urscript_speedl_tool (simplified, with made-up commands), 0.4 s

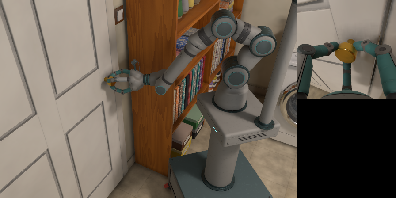R -210 911 1343, -98 15 16, 22 62 75, 42, tips 0 -31 178, 26 13 178, -26 17 178. Camera 1844, -1 61 79, 100 1 0

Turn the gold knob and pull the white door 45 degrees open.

speedl(in_tool([-0.043, -0.031, -0.101, -0.10, 0.10, 0.01]), a=5)
rq_move(217)
set_thumb([0.000, 0.000, 0.000])
set_index([-0.002, 0.002, 0.002])
set_middle([-0.002, -0.002, 0.002])
